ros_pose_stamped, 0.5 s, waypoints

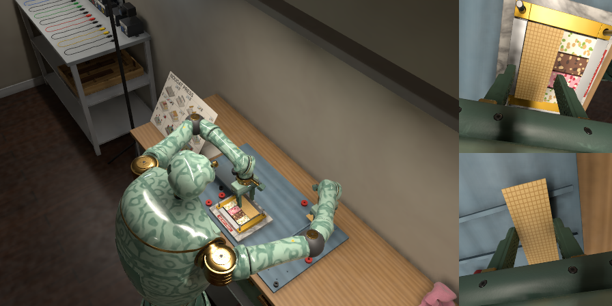R 622 -203 914, 0 0 -100, 100 -5 0, 50. L 413 42 957, 0 -12 -99, -100 0 0, 55. Base. Camera -317 -775 2354, 43 55 -71, 80 -59 2
right_pose: {position: {x: 0.6216, y: -0.2033, z: 0.9138}, orientation: {x: 0.723, y: 0.690, z: 0.000, w: 0.002}}
right_gripper: {position: 0.0495}
left_pose: {position: {x: 0.4128, y: 0.0423, z: 0.9566}, orientation: {x: 0.706, y: -0.706, z: 0.043, w: 0.044}}
left_gripper: {position: 0.0555}
base: {forward: 0.0000, left: 0.0000, turn_left: 0.000}

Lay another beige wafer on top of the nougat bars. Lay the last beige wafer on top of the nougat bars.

right_pose: {position: {x: 0.5156, y: -0.1049, z: 0.9704}, orientation: {x: 0.717, y: 0.696, z: 0.014, w: 0.019}}
right_gripper: {position: 0.0476}
left_pose: {position: {x: 0.4726, y: 0.1635, z: 0.9657}, orientation: {x: 0.715, y: -0.698, z: 0.018, w: 0.017}}
base: {forward: 0.0000, left: 0.0001, turn_left: 0.000}
